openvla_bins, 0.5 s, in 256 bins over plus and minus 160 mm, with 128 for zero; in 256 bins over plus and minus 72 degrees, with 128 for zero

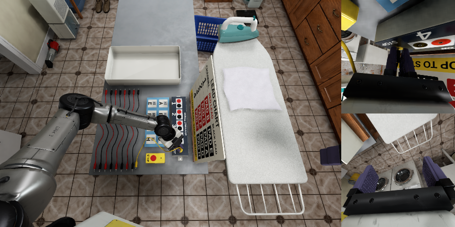R 417 116 355, 0 36 93, 96 28 -11, 94. L 39 170 774, 44 67 60, 70 -67 24, 11. Head 17 69. Camera 849, 0 -36 -93

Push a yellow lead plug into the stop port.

128 128 128 128 128 128 255 128 128 127 128 128 128 69 128 128
